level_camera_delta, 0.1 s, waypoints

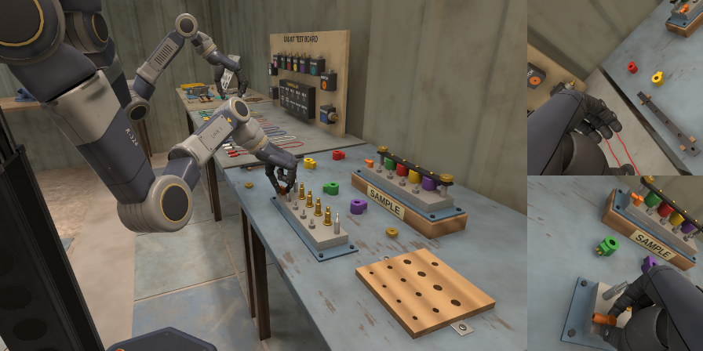R 29 375 746, 0 100 0, 100 0 7, 0, tips 17 37 124, 16 59 125, 7 45 62, -10 43 56, -20 38 54. L -115 174 1055, 0 100 0, -99 0 -15, 39, tips 15 -20 124, 21 -75 125, 4 -74 125, -12 -75 122, -27 -77 109. Base. Camera 425, -2 41 91, 100 5 0

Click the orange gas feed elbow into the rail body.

R500508500500502500500t505541476i509460474m500500500r500500500l500501500 L500500500499499500500t500500500i500500500m500500500l500500500 B500500500
